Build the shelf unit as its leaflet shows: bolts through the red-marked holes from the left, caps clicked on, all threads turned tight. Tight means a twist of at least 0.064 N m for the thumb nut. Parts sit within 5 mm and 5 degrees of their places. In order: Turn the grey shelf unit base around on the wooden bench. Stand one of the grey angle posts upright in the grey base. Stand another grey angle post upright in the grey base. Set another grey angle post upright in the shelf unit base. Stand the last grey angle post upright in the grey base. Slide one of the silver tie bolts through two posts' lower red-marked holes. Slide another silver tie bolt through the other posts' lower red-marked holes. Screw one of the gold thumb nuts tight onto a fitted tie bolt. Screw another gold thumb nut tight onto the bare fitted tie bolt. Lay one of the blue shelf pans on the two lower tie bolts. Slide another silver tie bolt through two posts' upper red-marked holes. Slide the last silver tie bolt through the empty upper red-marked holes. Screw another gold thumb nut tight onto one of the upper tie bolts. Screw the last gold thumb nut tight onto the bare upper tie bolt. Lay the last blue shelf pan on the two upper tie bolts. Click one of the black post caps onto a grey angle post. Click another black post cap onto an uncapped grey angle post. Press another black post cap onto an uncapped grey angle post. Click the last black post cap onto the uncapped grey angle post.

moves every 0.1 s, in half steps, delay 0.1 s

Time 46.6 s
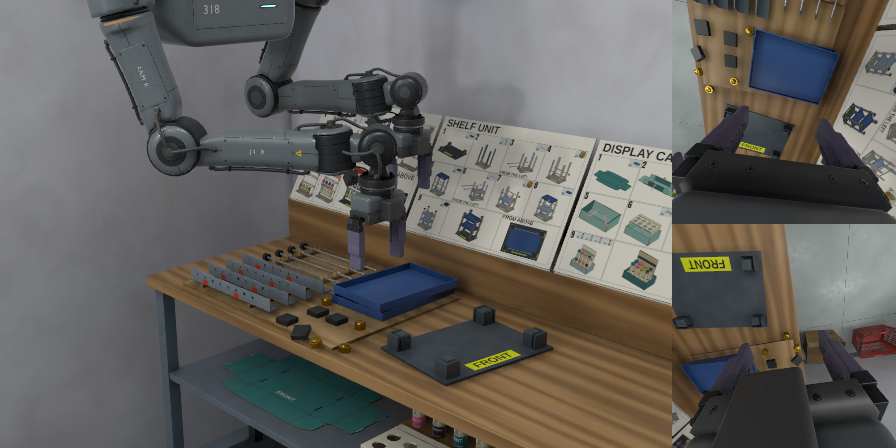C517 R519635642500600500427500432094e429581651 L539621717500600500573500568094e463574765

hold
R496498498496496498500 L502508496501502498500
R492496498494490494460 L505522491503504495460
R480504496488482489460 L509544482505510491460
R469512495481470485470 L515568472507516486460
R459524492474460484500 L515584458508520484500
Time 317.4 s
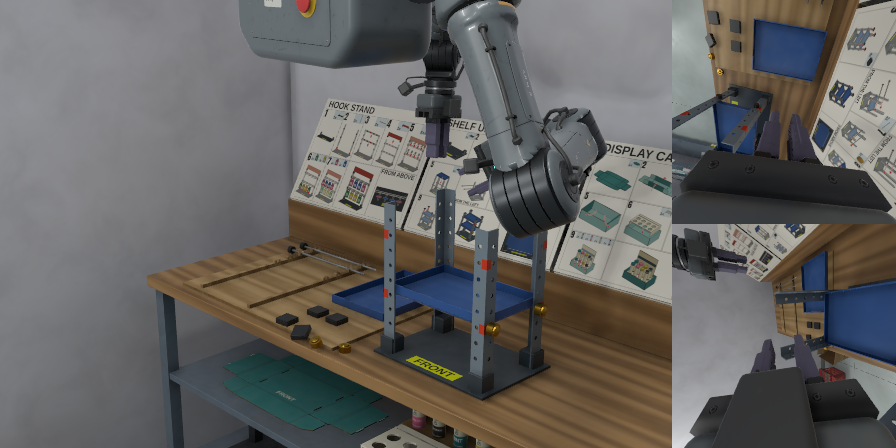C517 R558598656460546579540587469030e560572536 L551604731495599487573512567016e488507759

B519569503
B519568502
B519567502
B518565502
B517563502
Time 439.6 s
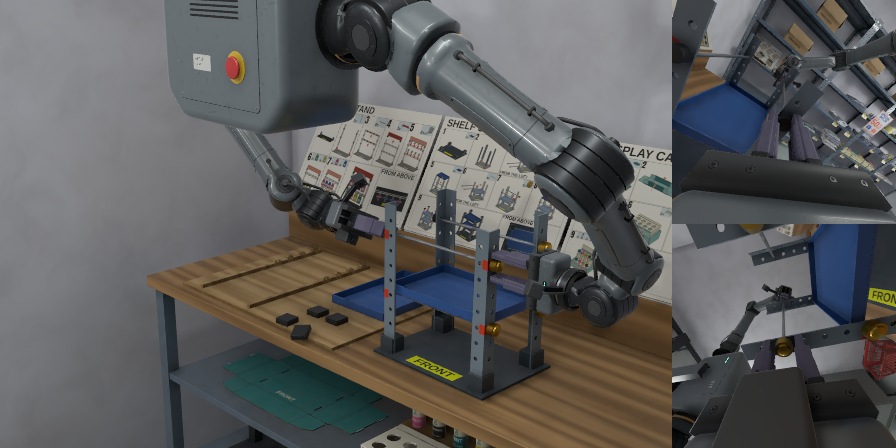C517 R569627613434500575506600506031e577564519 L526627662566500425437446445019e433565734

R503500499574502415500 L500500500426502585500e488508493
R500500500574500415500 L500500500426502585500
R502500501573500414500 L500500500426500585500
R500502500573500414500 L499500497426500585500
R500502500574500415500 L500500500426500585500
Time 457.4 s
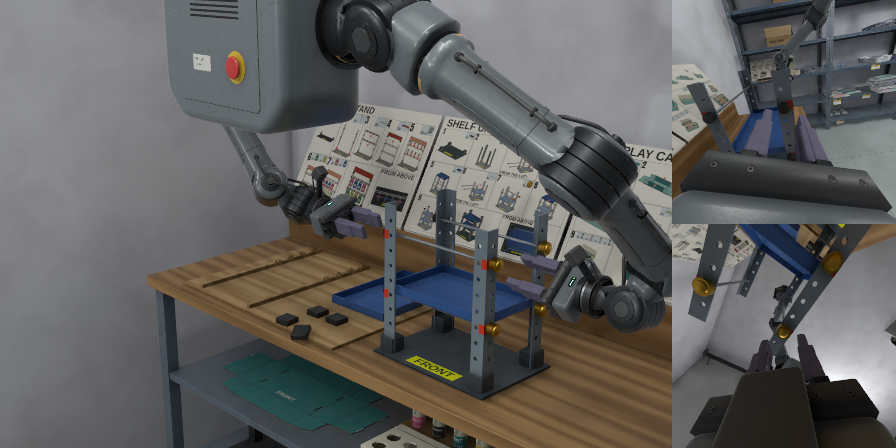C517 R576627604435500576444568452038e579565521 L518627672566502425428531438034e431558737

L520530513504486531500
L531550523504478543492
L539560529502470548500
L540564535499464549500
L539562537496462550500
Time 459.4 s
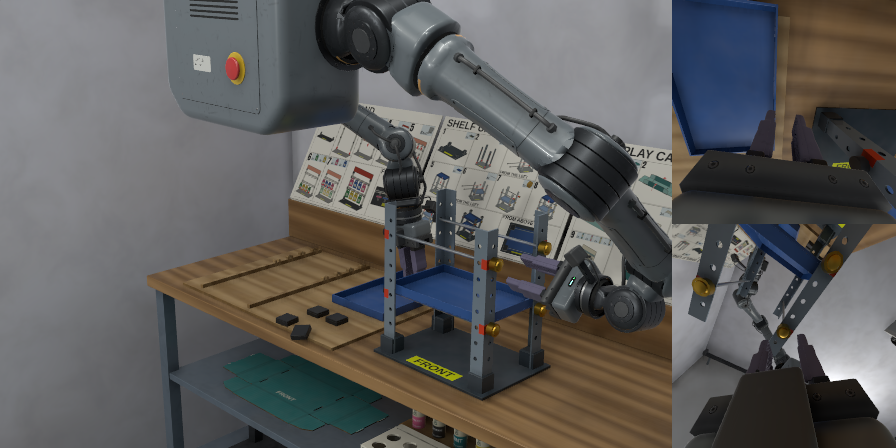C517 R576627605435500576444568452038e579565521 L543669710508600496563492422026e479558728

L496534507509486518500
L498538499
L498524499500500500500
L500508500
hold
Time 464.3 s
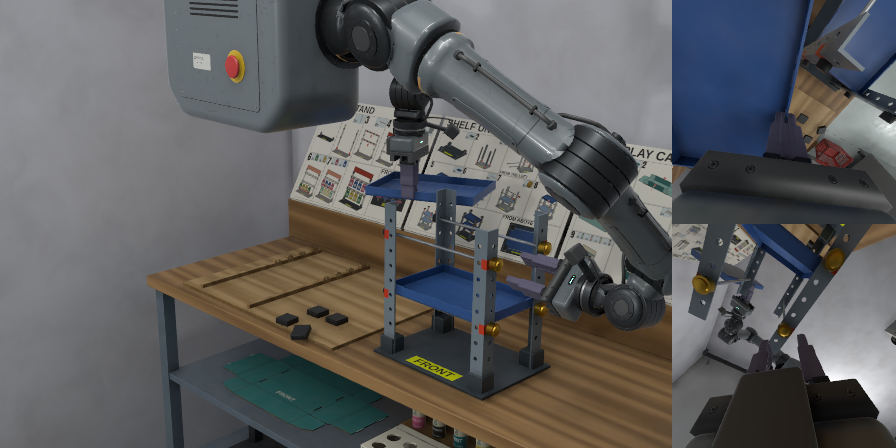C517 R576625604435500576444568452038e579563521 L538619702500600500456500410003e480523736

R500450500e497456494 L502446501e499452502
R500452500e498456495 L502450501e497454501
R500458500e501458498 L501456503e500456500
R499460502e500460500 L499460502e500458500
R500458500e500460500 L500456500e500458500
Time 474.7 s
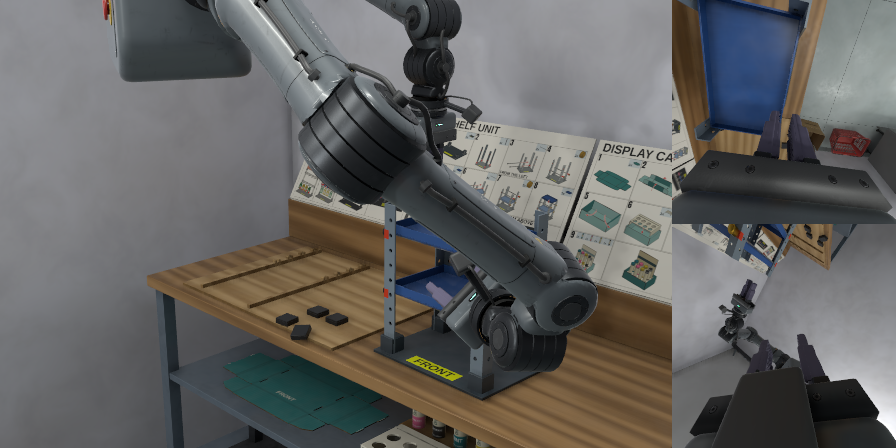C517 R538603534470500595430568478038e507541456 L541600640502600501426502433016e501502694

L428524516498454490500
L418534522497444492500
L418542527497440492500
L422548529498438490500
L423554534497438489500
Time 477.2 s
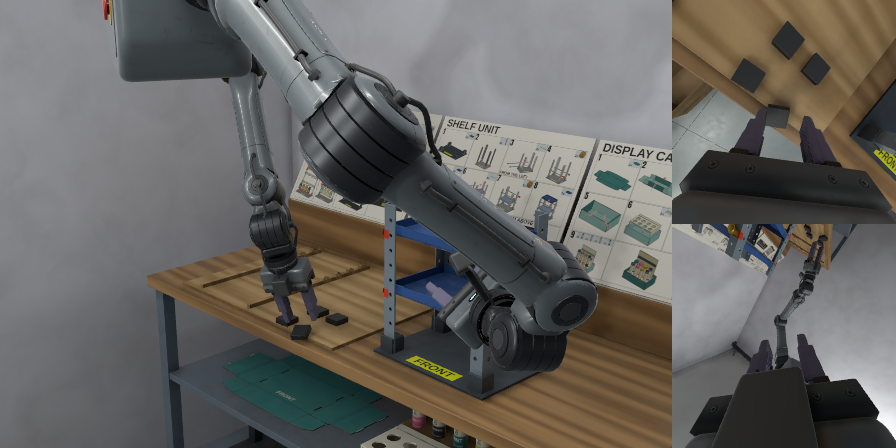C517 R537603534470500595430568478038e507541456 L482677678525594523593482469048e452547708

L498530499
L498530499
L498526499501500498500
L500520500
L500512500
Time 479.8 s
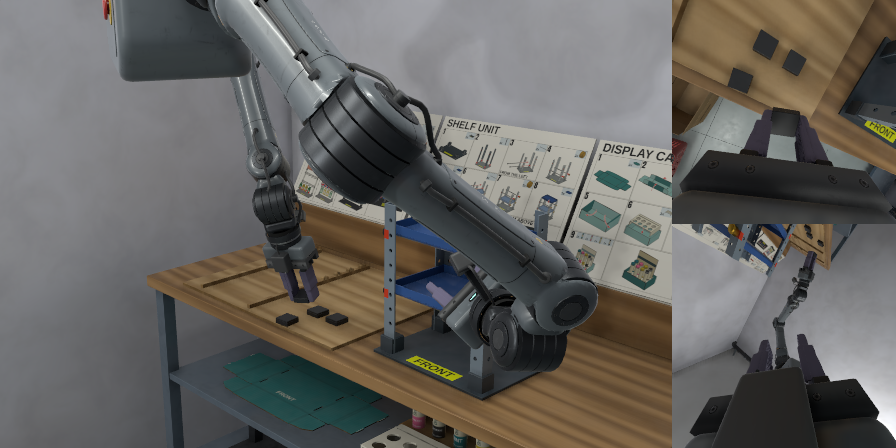C517 R537603534470500595430568478038e507541456 L485663675524596515583487446034e450538713

L541414465497558510500
L543412462497558510500
L544410460499558511500
L547410459500558509500
L549408458502558510500e556460498
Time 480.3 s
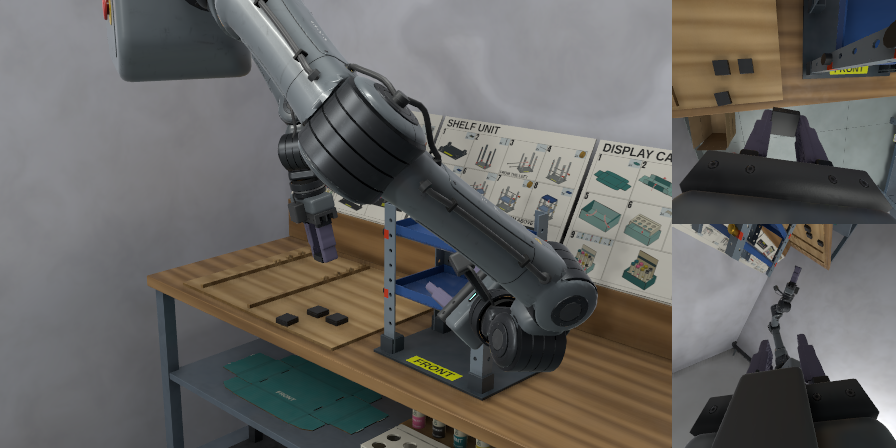C517 R537603534470500595430568478038e507541456 L496638664520598500543492410034e452524719

L547408457504558509500e574456489
L549408458506558510500e583456480
L547408459509556514500
L546412461509552514500
L542424463509546514500e590444457
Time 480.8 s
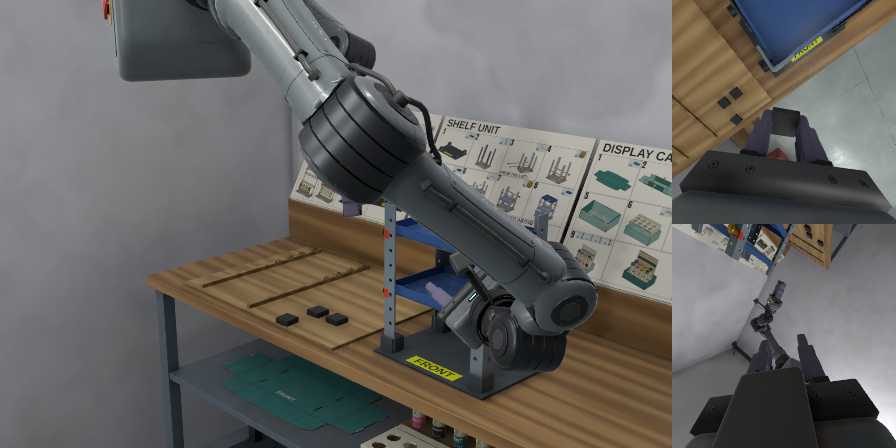C517 R537603534470500595430568478038e507541456 L510610652508600497485498401034e475510714

L530446473507532513500
L520466483503516511500
L509486491
L505496496
L501500498500500500500
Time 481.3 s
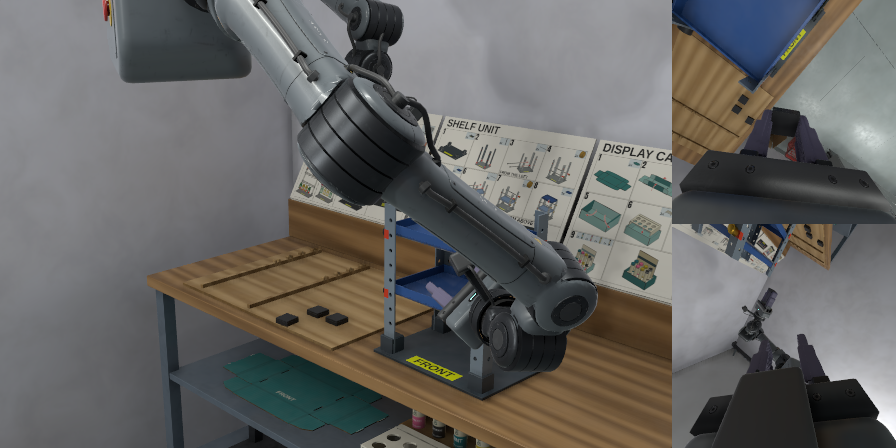C517 R537603534470500595430568478038e507541456 L515601648500600500469500405034e485503708

hold
B501501499
B505504493
B513510480
B523517466
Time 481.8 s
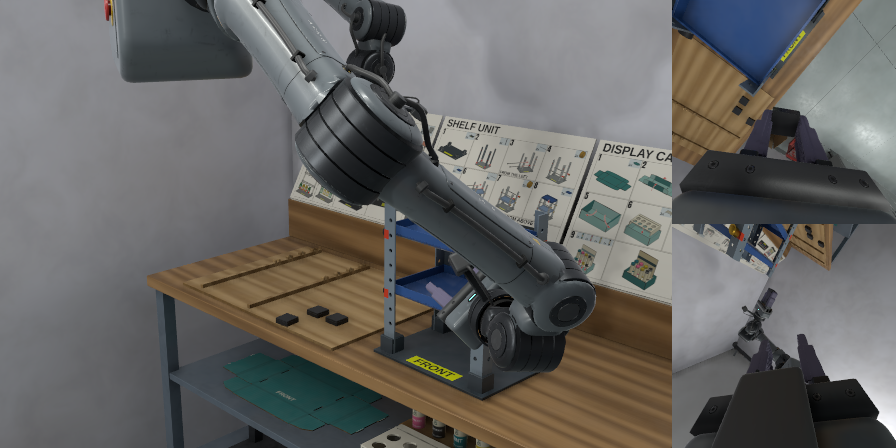C517 R538603534472500596429568480038e505541457 L519602648500600500467500406034e491503709

B532524453
B539529443
B544532435
B547534430
B549535428
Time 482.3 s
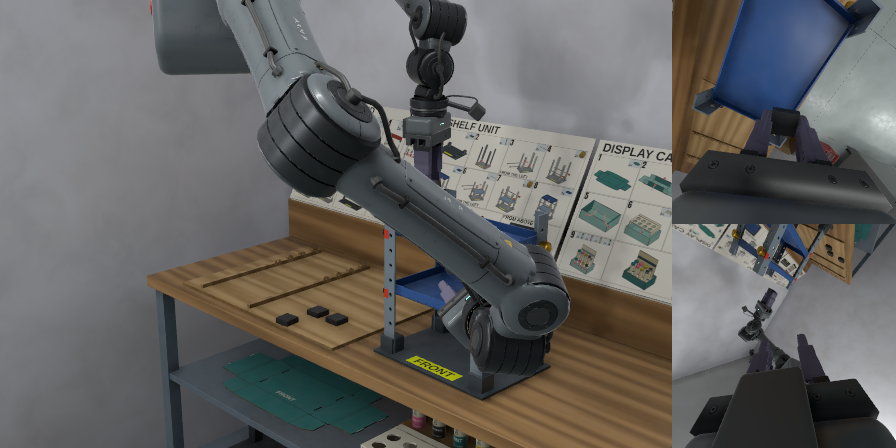C517 R543603535492500600427568494038e497541464 L547601651500600500449500414034e526503715

B548535429
B545533433
B540529441
B533524450
B526519461
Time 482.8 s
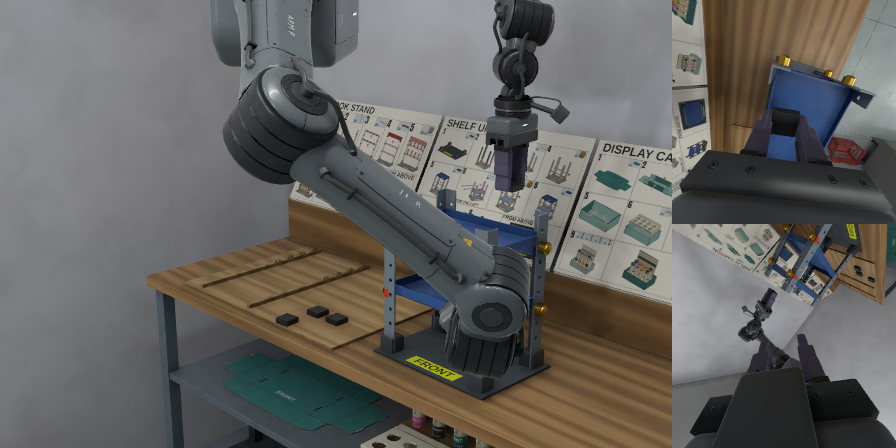C517 R550603534517500598428568513038e487541478 L582601645500600500429500430034e580503713

B517513474
B507506489
hold
hold
hold
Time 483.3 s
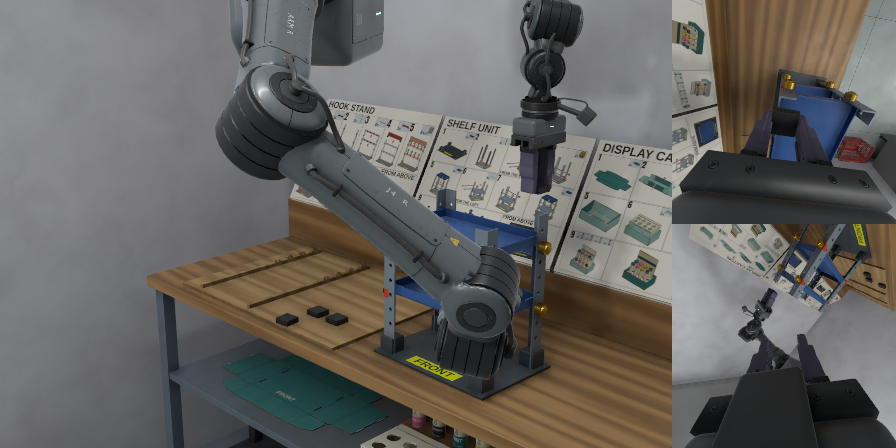C517 R551603534524500597428568517038e484541483 L590601642500600500424500435034e596503709

hold
L501506498501500507500
L505510496502500513500
L506514494502502517500
L505516496501502519500
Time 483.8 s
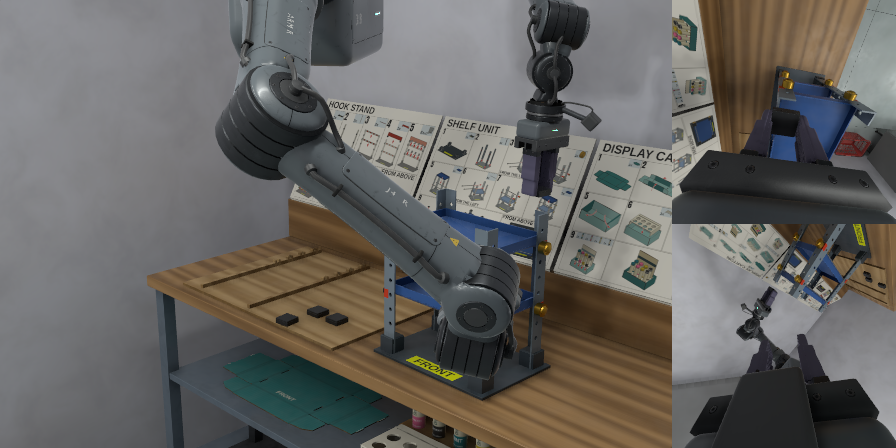C517 R551603534524500597429568517038e484541483 L591603642494600501424496435034e597504708

L506516497501502519500
L507516495501502519500
L506514494502500517500
L504512497503500515500
L503514499
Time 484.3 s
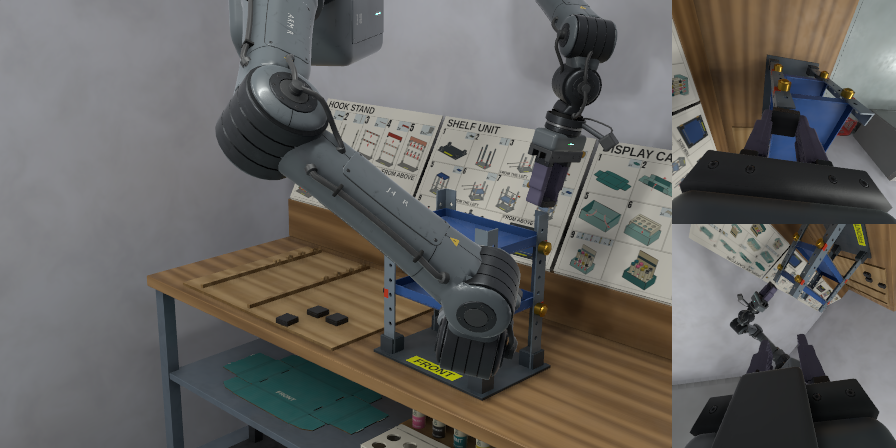C517 R551603534524500597429568517038e484541483 L593607641476597503425484435034e598507703

L500514500
L500510500500500500500
L502508501
L497504505
L492502507498500499500
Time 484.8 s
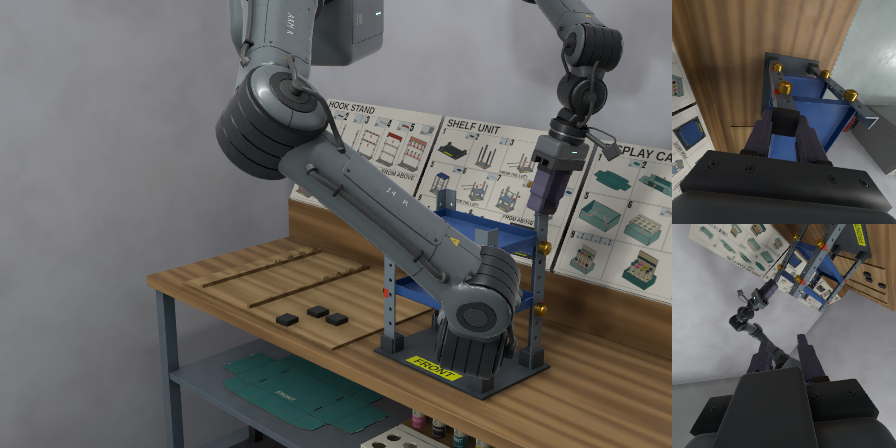C517 R551603534524500597429568517038e484541483 L593610641474596503426482436034e599509702

L494502506494498494500
L496502503488498489500
L496502503482496486500
L497504501482496486500
L496502498489498490500
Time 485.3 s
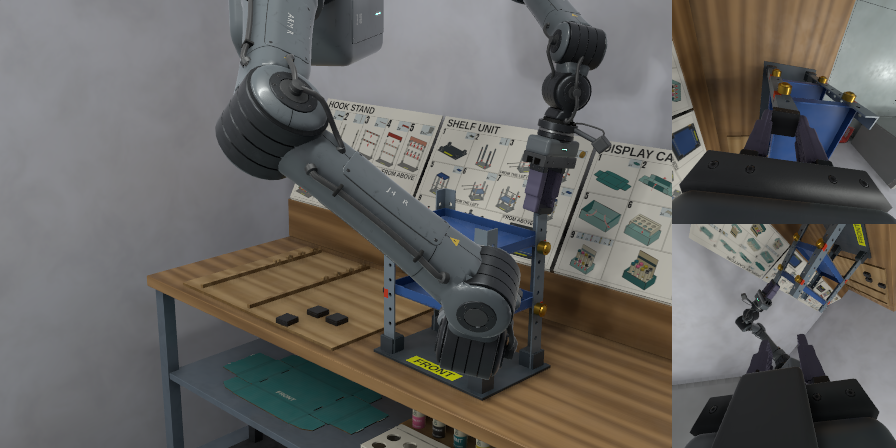C517 R551603534524500597429568517038e484541483 L592611642482598493426482436034e595509710

L493500492
L493500492504500493500
L498502495511500488500
L499504497516500483500
L499504497517500482500
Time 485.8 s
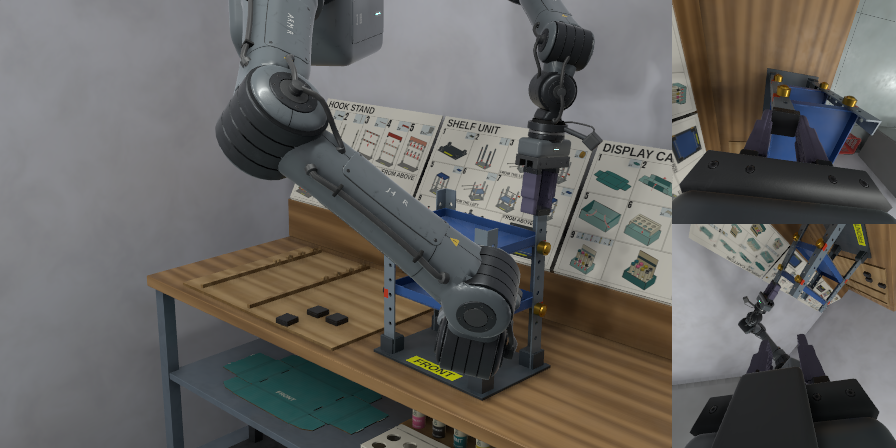C517 R551603534523500597429568517038e484541483 L591611640492600495425490435034e595510711

L501504498511500488500
L503502499
L505502503
L505502503
L504504502
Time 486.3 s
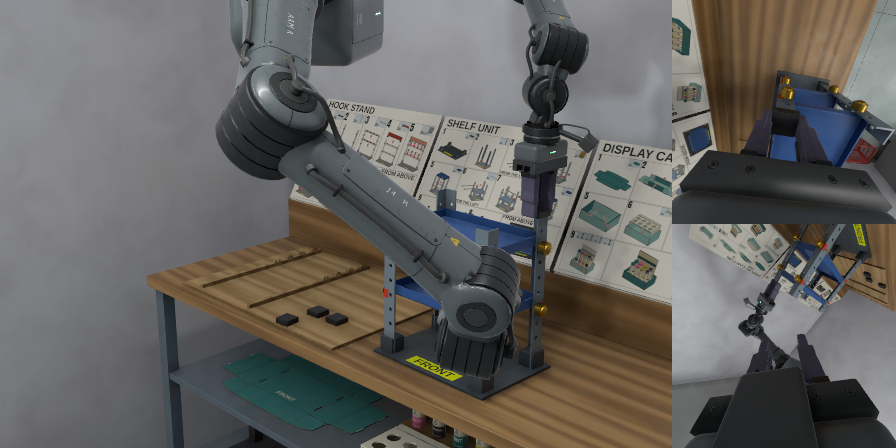C517 R551603534523500597429568517038e484541483 L591612640499600501424500435034e598510704

L502506501
hold
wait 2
L499508502
L499514502
L499516502
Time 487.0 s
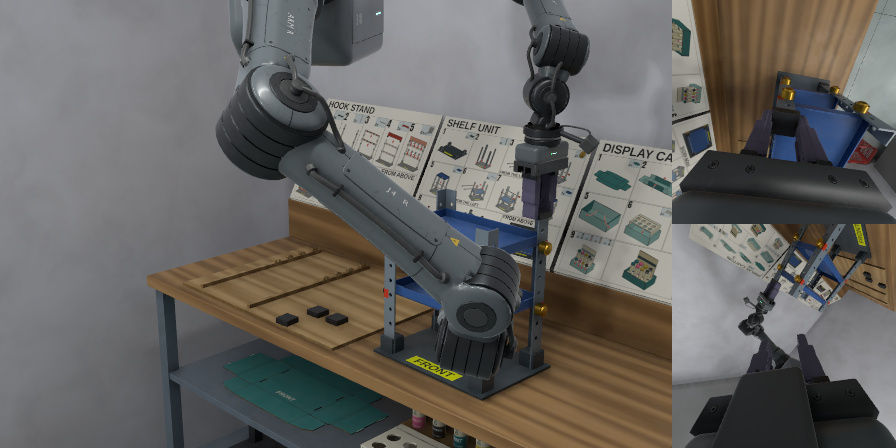C517 R551603534524500597429568517038e484541483 L592613640499600501424500435034e597510705

L499518502
hold
hold
L494514506e503498495
L494508506e503496495
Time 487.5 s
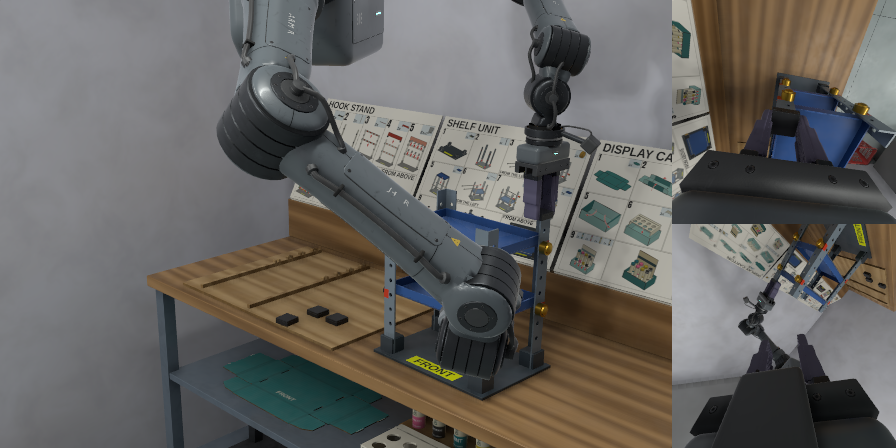C517 R551603534524500597429568517038e484541483 L592613640499600500424500435034e597510705

L495502504
L496498503
L498492504
L499490502
L499490502
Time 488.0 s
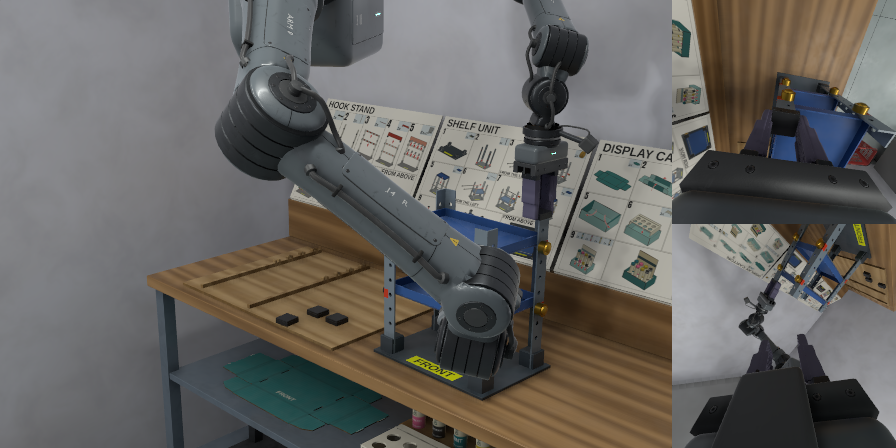C517 R551603534524500597429568517038e484541483 L592613640500600500424500435034e597510705

hold
hold
hold
L499500502
L499504502
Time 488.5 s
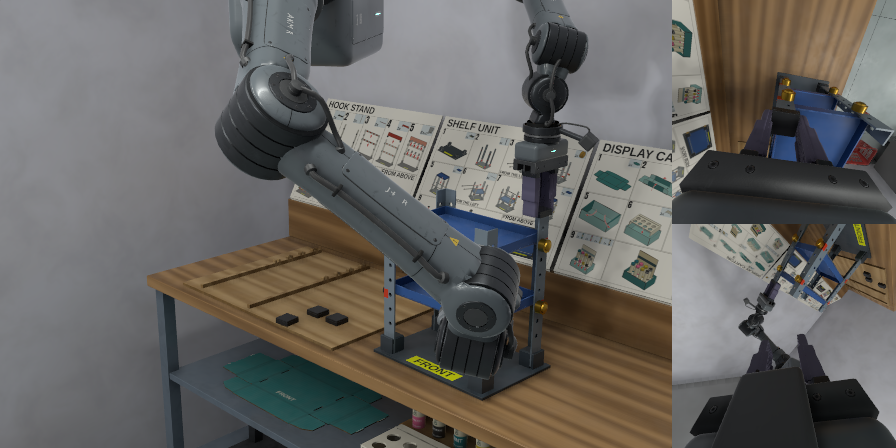C517 R551603534524500597429568517038e484541483 L592612640500600500424500435034e597509705

L499508502
L499506502502500501514
L498504504
hold
L499504502
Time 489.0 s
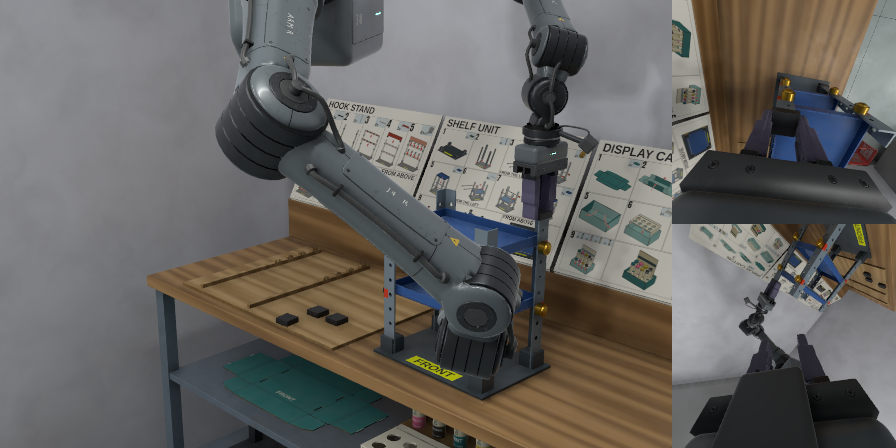C517 R551603534523500597429568517038e484541483 L592613640500600500424500435034e597510705

hold
hold
L500498500
L500488500
L502476501
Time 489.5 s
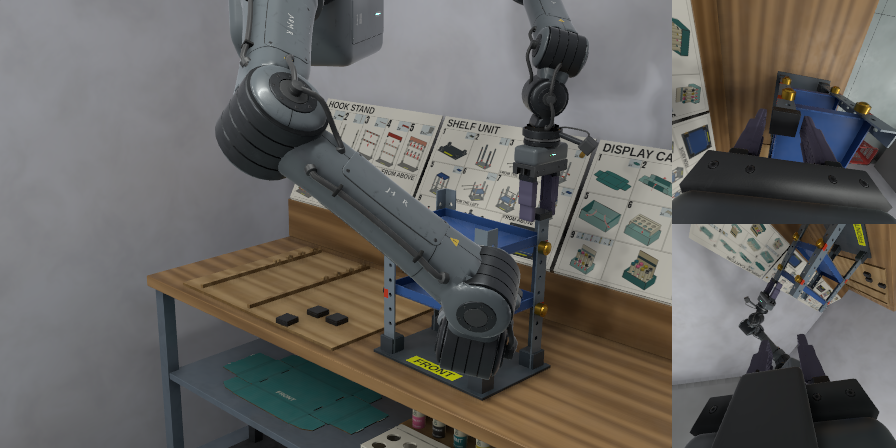C517 R551603534524500597429568517038e484541483 L591613641499600501424500435048e598510705

L502460501
L500448500
L500456500
L500470500
L499486502
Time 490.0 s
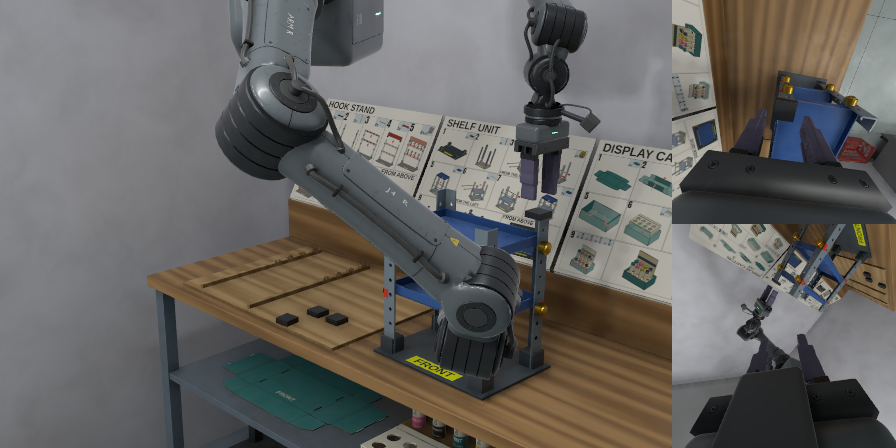C517 R551603534524500597429568517038e484541483 L592602641500600501424500435048e597504707

L500496500
hold
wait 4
L498500499
hold
hold
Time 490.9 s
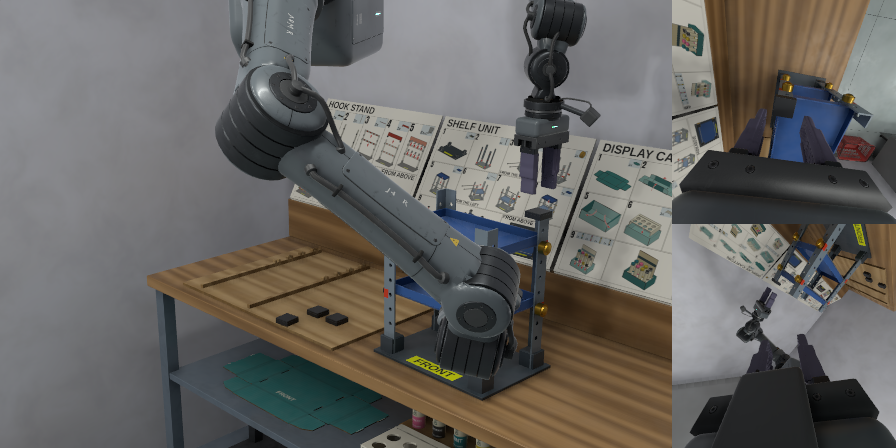C517 R551603534524500597429568517038e484541483 L591601641499600501424500435048e597503707

hold
L497502501500502500500
L495504502500504500500
hold
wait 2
B497500504
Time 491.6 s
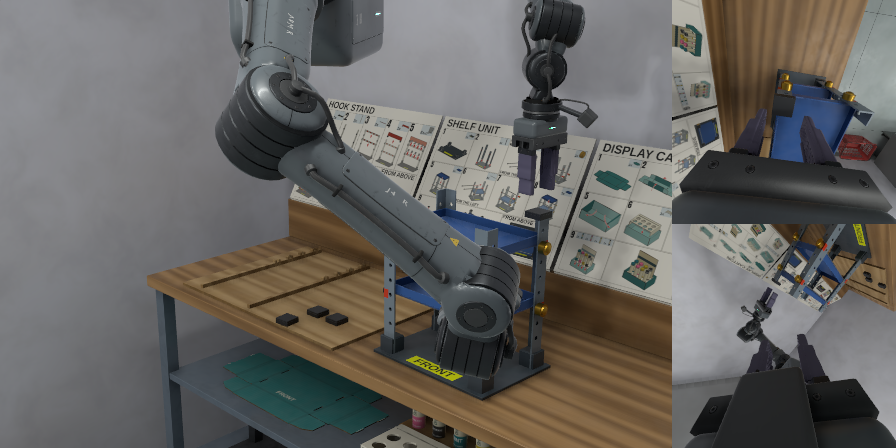C517 R551603534524500597429568517038e484541483 L591601641499600501423500436048e597504707

B489501514
B477501527
B465502541
B455502553
B448503561
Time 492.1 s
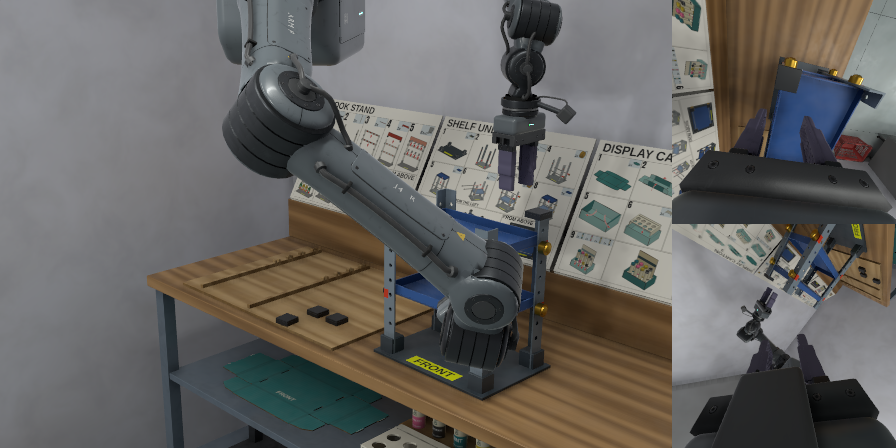C517 R549603541516500599427568511038e486541485 L580601651499600501428500430048e581504717

B444502567
B441502571
B440502571
B443502568
B448502562
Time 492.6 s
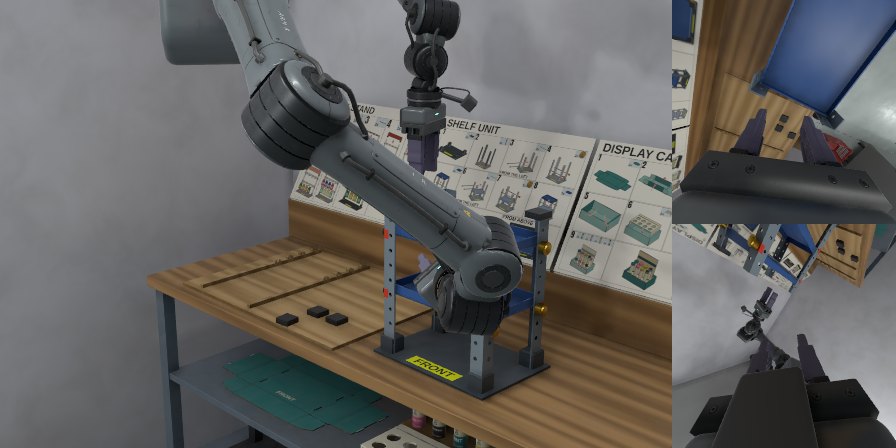C517 R536603566490500599427568492038e490541495 L538601680499600501449500414048e522504744

B456502554
B465502543
B476502530
B487501516
hold
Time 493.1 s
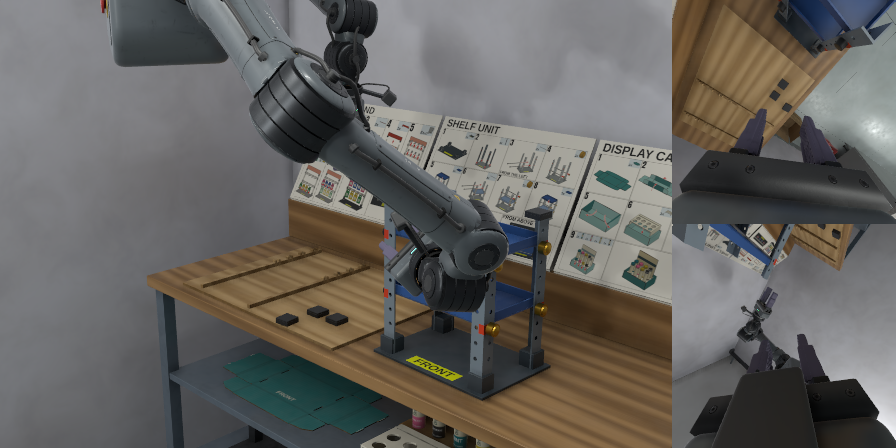C517 R523603581471500596430568479038e492541503 L503602693499600500466500406048e476504753

hold
hold
hold
hold
L498514499500510500500
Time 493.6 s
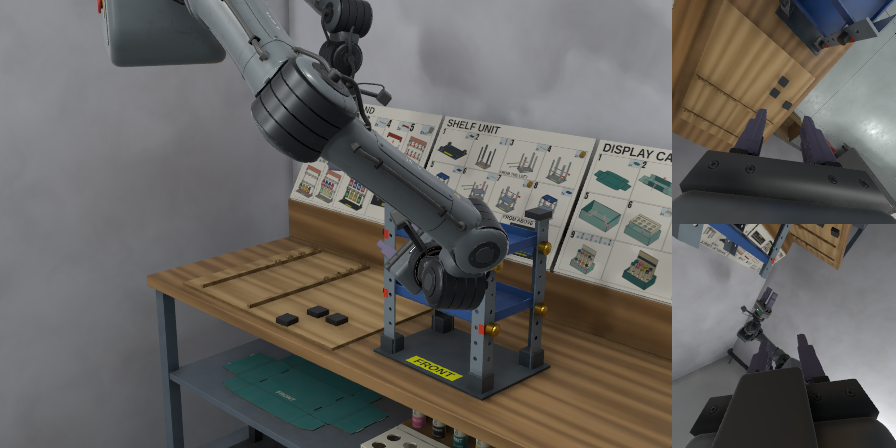C517 R523603581471500596430568478038e492541503 L503601693499600500466500406048e475504753

L494532499498520499500
L491566500498530499500
L493598501500536500500
L493618501500534500500
L496622503499530497500e507562479
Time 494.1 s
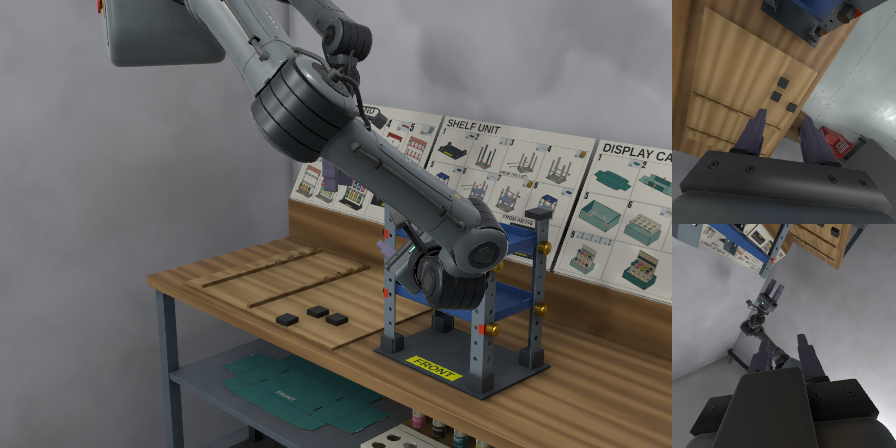C517 R523603581470500596430568478038e492541503 L501616693499600500447500415048e475512752

L496624503499524497500e506562476
L499624502499518497500e508566468
L500624500500514500500
L500622500500512500500
L498618499499510497500
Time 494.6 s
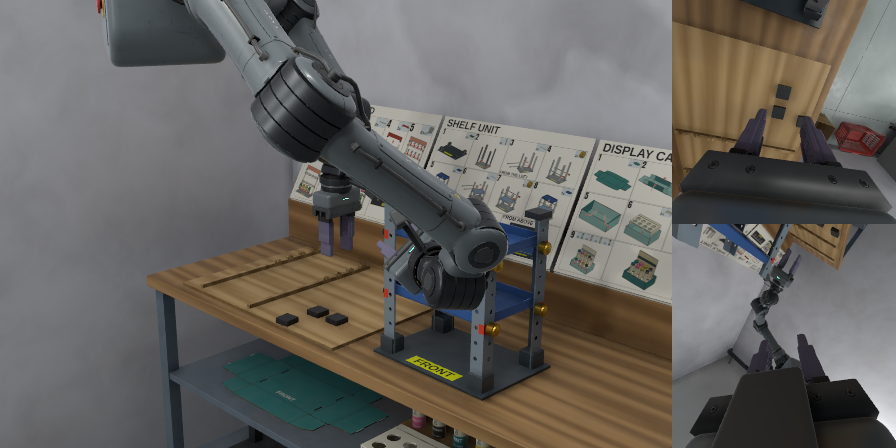C517 R523603581470500596430568478038e492541503 L500654694499600500429500429048e478534741

L500608500499506497500e491570457
L503582499e484562467
L501552498e484542478
L499526502
hold
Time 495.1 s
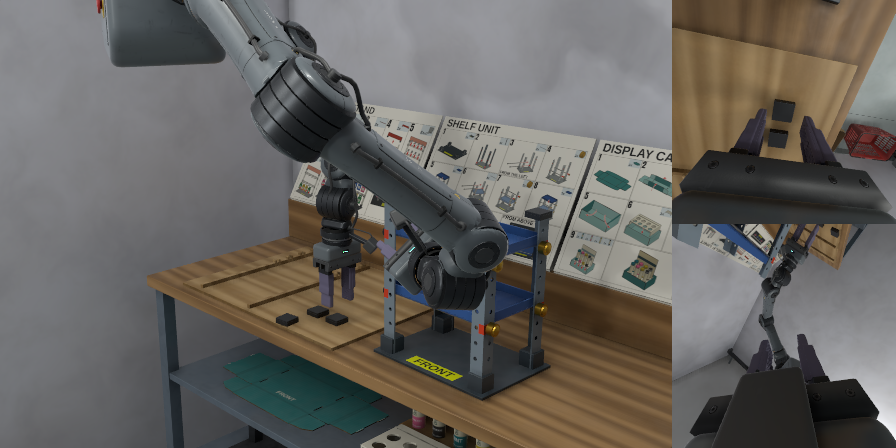C517 R523603581470500596430568478038e492541503 L500676694500600500427500432048e475547733

hold
hold
hold
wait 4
L499510502
L498522504
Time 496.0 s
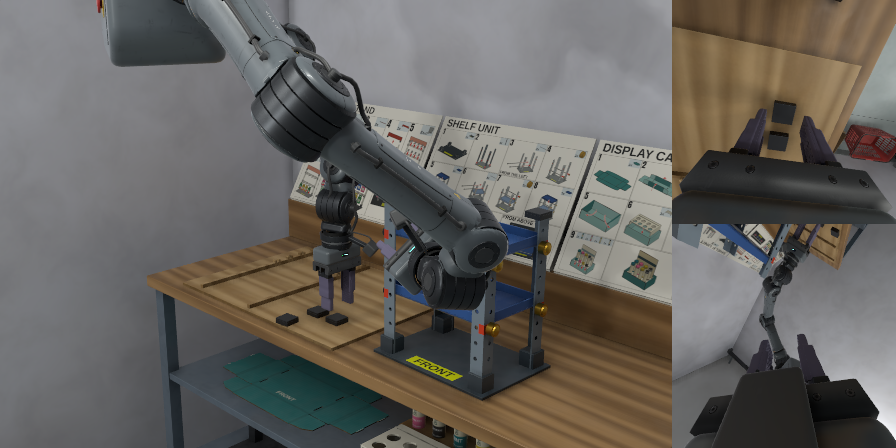C517 R523603581470500596430568478038e492541503 L500677694500600500427500432048e475547733

L496530503
L499532502
L500528500
L500522500
L500512500
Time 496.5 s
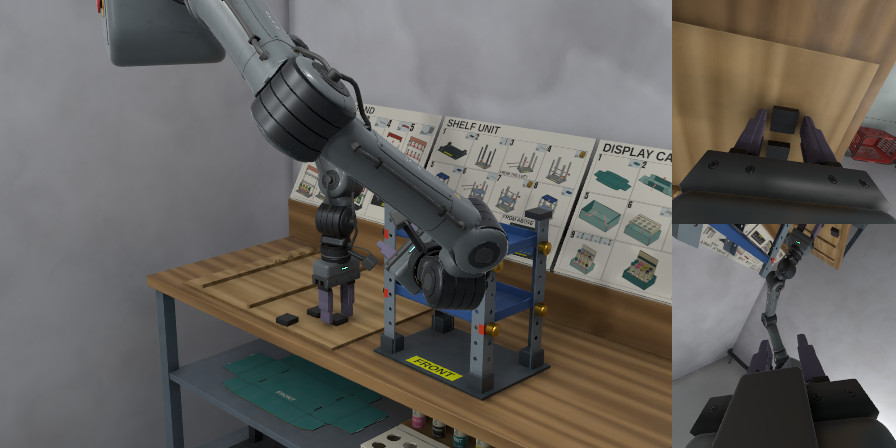C517 R523603581470500596430568478038e492541503 L500685695500600500427500432048e474553728

hold
hold
L502500501500500500460
L500500500500500500460
L500500500500500500460
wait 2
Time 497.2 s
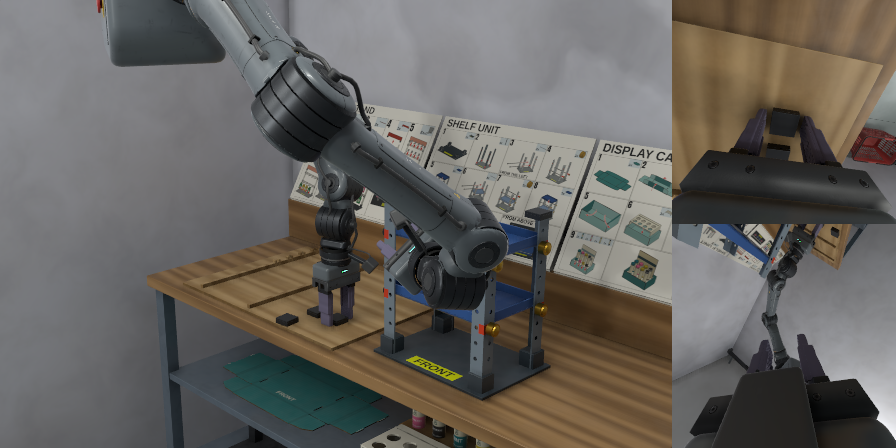C517 R523603581470500596430568478038e492541503 L500686695500600500427500432048e474553727

L500500500500500500463
hold
hold
L500482500
L500462500
L502440501
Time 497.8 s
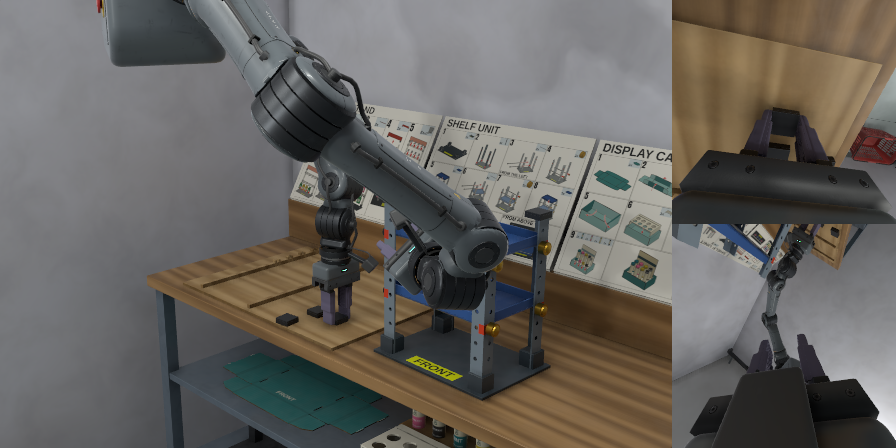C517 R523603581470500596430568478038e492541503 L500683695500600500427500432034e474551730

L502422501
L510406503497502501500
L520396504494502503500
L534392504493502505500
L545394505491504504500
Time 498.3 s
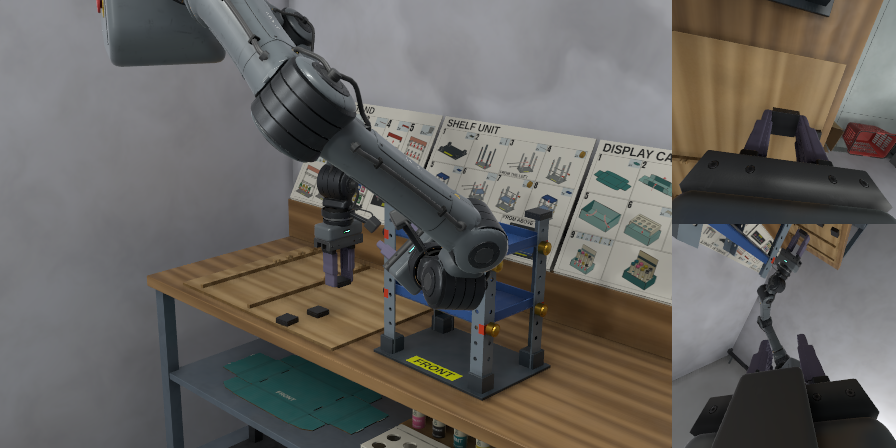C517 R523603581471500596430568478038e492541503 L502661695500600498426498433034e475538741

L553396503492504503500
L559398500494502503500
L566402494494502503500
L570408492e533444488
L575412487497502501500
